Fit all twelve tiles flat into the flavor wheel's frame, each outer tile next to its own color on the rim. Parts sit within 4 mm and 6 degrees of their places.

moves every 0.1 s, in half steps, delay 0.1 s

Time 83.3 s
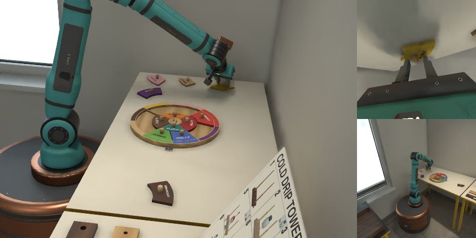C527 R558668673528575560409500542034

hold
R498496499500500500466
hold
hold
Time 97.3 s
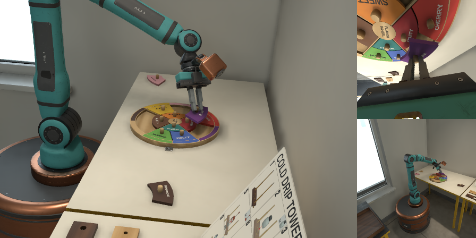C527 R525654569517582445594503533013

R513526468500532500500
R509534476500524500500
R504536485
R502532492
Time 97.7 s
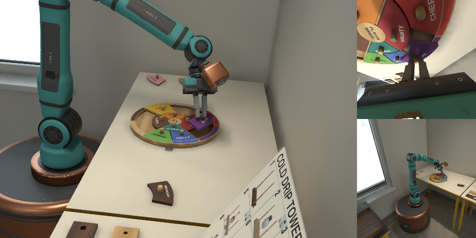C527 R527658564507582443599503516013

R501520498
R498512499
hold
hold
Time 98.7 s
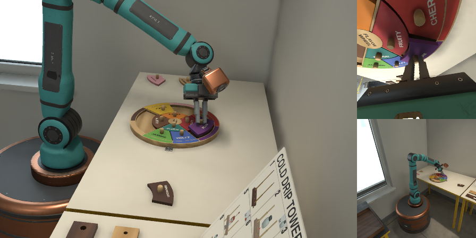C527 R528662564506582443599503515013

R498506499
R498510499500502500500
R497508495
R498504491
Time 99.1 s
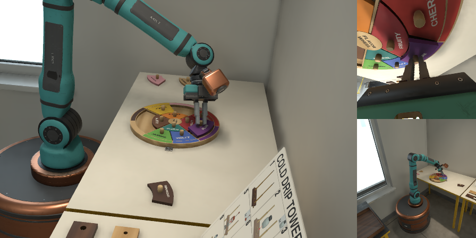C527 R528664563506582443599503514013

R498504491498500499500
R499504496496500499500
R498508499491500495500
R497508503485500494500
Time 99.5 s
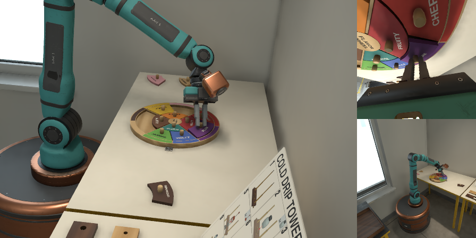C527 R528665562506581442599503513013

R497508503485500494500
hold
R498502501495500496500
hold
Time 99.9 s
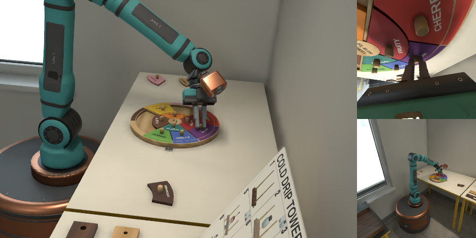C527 R527666563508577436599501513013

hold
hold
hold
R498498499500500500521
hold
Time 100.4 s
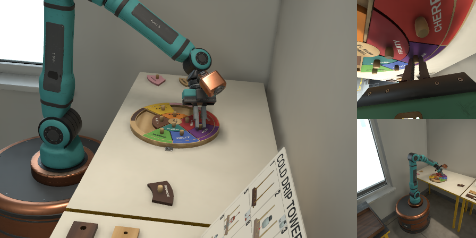C527 R527666563508576436599500513013

hold
hold
R498490499
R498476499
R496458493500502500500
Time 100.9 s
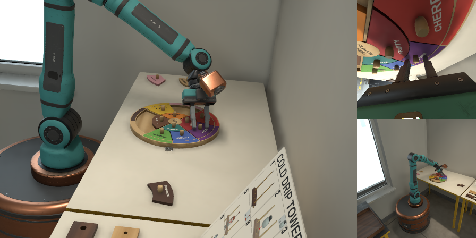C527 R527666563508576436599500513034

R490440476500504500500
R481434451500510500500
R469440419500516500500
R460452391500522500500
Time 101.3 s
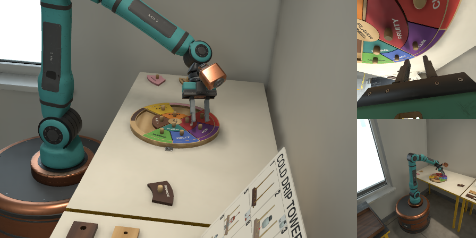C527 R526658558506576436599500510034

R452468374498526499500
R449480365498528499500
R448488361498528499500
R446494360498528499500
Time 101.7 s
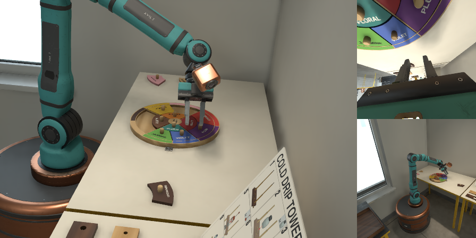C527 R519653539498576436600500497034

R446496360498528501500
R448496361498528501500
R448498359498528501500
R448498361498528501500
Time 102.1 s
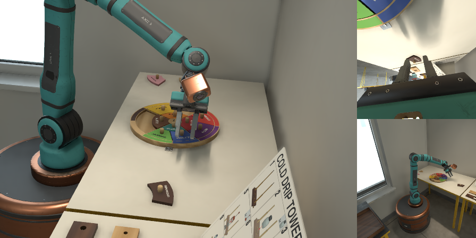C527 R511652517488576437598500482034

R449502365498528501500
R450504374496526501500
R455508386498524501500
R464512400498520499500
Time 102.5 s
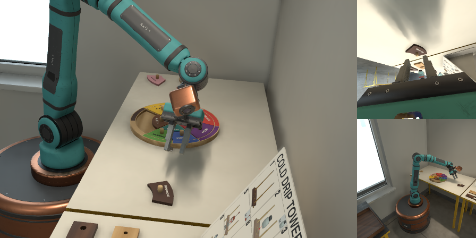C527 R503653494478576439594500466034

R469516419498518499500
R478520440498514499500
R484522460
R490518476
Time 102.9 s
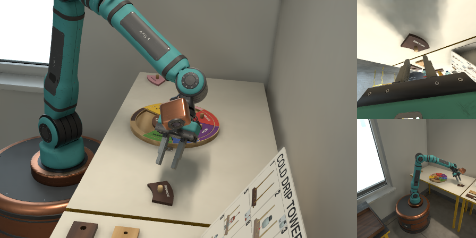C527 R499656483473576441591500459034

R495514488
hold
hold
hold
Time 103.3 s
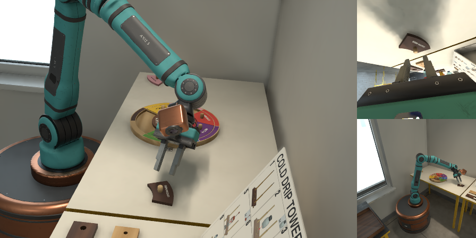C527 R498658481472576441591500458034

hold
hold
hold
R499496504
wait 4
R495510495
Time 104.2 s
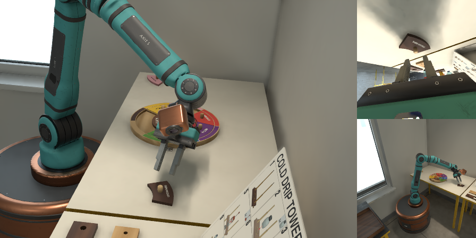C527 R498658481472575441591500458034

R493520488
R489532480
R488538478
R487536480
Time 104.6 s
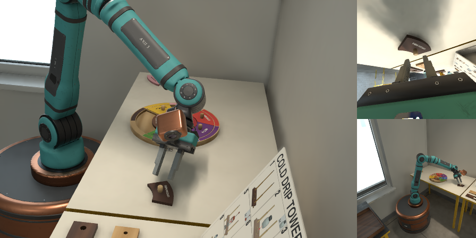C527 R497662479472575440591500458034

R488532482
R491524487
R494516490
hold
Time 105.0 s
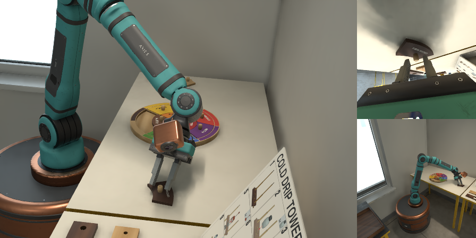C527 R495667476472576441591500458034

hold
hold
R499498502500500500466
hold
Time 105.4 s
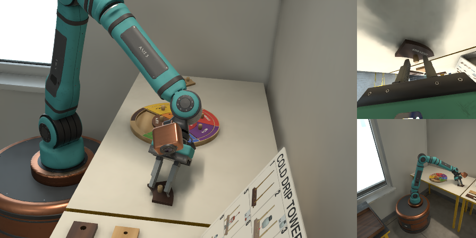C527 R495668475472575441591500458030

hold
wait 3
R499484502
R499468504
R499444510498494499500
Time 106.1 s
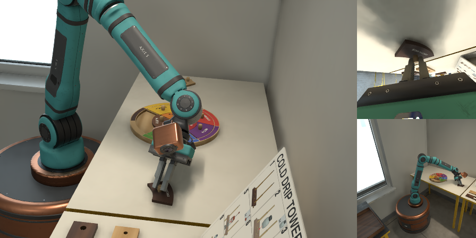C527 R495667475472576441591500458013

R498426522498488499500
R495426538499474502500
R495436555499462502500
R492456566499454502500
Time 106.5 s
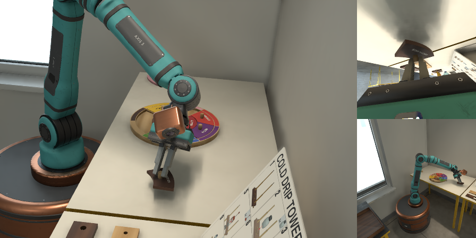C527 R495657479477575438594501465013

R492472573499450502500
R491486574502448501500
R493492575502446501500
R493496577502446501500
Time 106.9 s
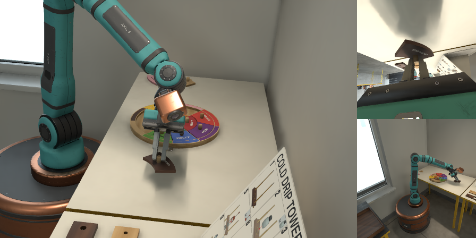C527 R494653490493575434600502492013

R493496577499446502500
R493498577499446502500
R493498577499446502500
R493498577500446500500
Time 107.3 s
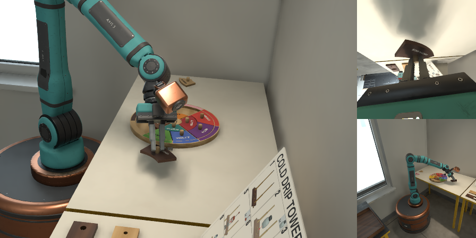C527 R493653502512575435598503521013

R491498576500446500500
R491498576500446500500
R491498576499448502500
R493498577499448502500
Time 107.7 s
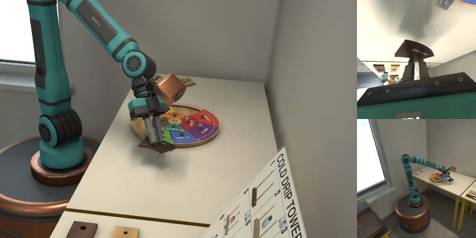C527 R492653513530575441587504549013

R493496577499446502500
R490498578500446500500
R490496578500446500500
R490498578498446499500
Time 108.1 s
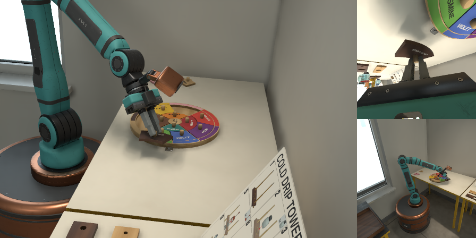C527 R491653526544575451570505572013

R492496579498446499500
R492498579498446501500
R492496579499446502500
R492498579499444502500
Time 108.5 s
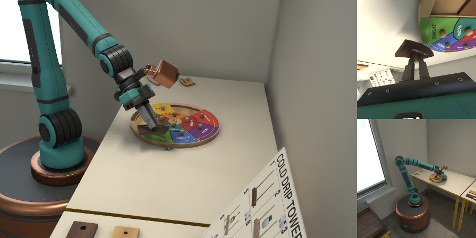C527 R489653539557575467543507590013

R490498580500444500500
R490498580500444500500
R490498578500446500500
R490498578498446499500
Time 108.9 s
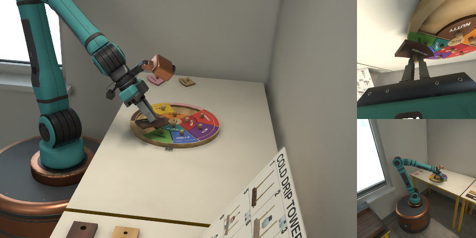C527 R488653550563575482519508598013

R490498580500444500500
R488498580500444500500
R488498580500444500500
R486498579500446500500
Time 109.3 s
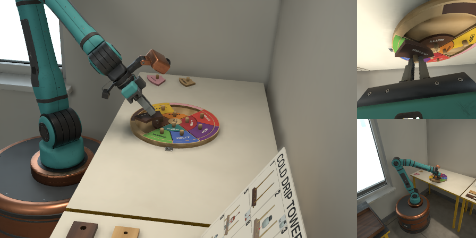C527 R487653564566575503486509599013

R486498579500446500500
R487500577500446500500
R487504575500448500500
R487510569500452500500
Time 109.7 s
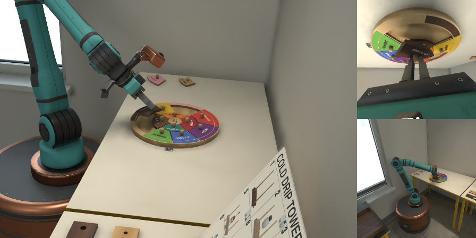C527 R485653574564575519462510592013

R488516563500456500500
R490526551500464500500
R492536537500472500500
R493536523
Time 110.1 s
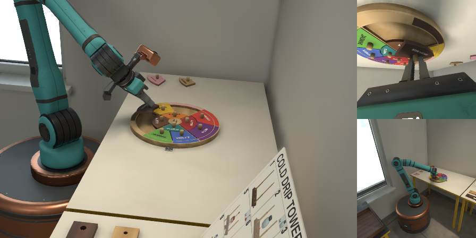C527 R484656584558575532442510581013

R497532512
R496522505
hold
R498506501
